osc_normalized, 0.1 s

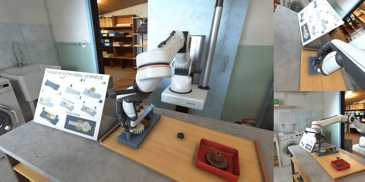R 719 -52 965, 0 1 -100, -53 -85 -1, 25, tips 19 44 176, 34 90 178, 9 90 177, -14 59 80, -31 59 72. Base. Camera 1104 209 1306, -80 -46 -38, -49 87 -2

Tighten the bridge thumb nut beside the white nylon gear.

[-0.003, 0.002, 0.001, 0.000, 0.002, 0.164, 0.44, 0.006, 0.006, 0.006, -0.006, 0.006, 0.000, 0.000, 0.000, 0.000, 0.000, 0.006, 0.031, 0.000, 0.000, 0.025, 0.000, 0.000, 0.000]
